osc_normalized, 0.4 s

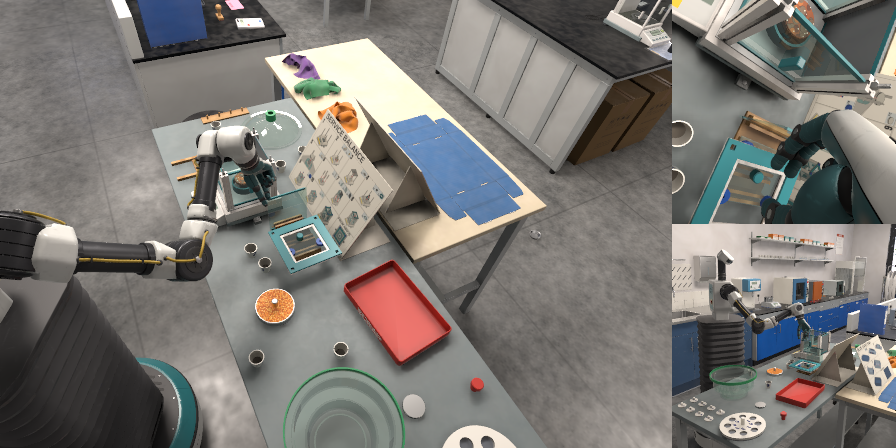R 437 -531 218, -38 -42 -82, 87 13 -47, 26, tips 15 26 124, 24 67 125, 6 68 124, -10 40 66, -22 39 60. Base. Camera -396 -723 1123, 64 -1 -76, 5 -100 6

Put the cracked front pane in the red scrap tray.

[0.325, 0.381, 0.266, 0.042, -0.370, -0.599, 0.41, 0.000, 0.000, 0.000, 0.000, 0.000, 0.000, 0.000, 0.000, 0.006, 0.000, 0.000, 0.000, 0.000, 0.000, 0.000, 0.000, 0.000, 0.000]
